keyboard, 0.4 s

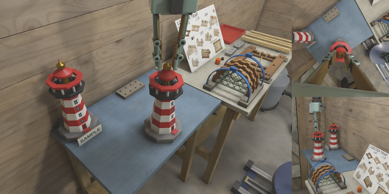R 69 340 585, 0 100 0, 100 0 9, 37. Camera 664, 0 64 77, 100 0 0

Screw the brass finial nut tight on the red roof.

> s1 q34
